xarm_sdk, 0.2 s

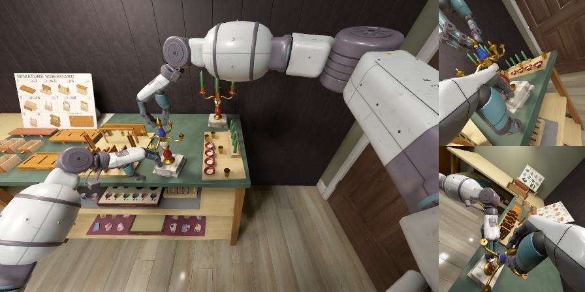R 795 -46 247, -1 0 -100, 43 90 -1, 14, tips 21 40 152, 34 75 154, 9 75 154. L 770 40 42, 13 -34 -93, -30 88 -36, 61, tips 22 -17 153, 30 -99 155, 6 -99 154. Base. Head -24 40. Camera 216 -35 564, 71 -32 -64, -41 -91 0
right.set_servo_cartesian([794.6, -46.4, 247.1, -179.7, -0.3, 154.4])
right.set_gripper_position(102)
right.move_thumb(20.8, 40.2, 152.5)
right.move_index(33.5, 74.7, 154.4)
right.move_middle(8.6, 75.1, 153.9)
left.set_servo_cartesian([769.6, 40.3, 42.3, -158.9, 0.8, -161.2])
left.set_gripper_position(437)
left.move_thumb(21.5, -17.3, 153.2)
left.move_index(29.7, -98.9, 154.9)
left.move_middle(5.7, -98.8, 154.0)
base.move(0.0, 0.0, 0.0)
head.move(-24.2, 39.5)

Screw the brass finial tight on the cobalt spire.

right.set_servo_cartesian([796.0, -45.7, 246.1, -180.1, -0.4, 136.9])
right.set_gripper_position(0)
right.move_thumb(23.9, 61.2, 145.5)
right.move_index(31.5, 62.8, 150.4)
right.move_middle(8.5, 64.2, 149.9)
left.set_servo_cartesian([769.2, 40.8, 26.0, -161.3, -0.2, -161.3])
left.set_gripper_position(412)
left.move_thumb(21.5, -16.7, 153.2)
left.move_index(29.7, -98.7, 154.9)
left.move_middle(5.8, -91.3, 155.4)
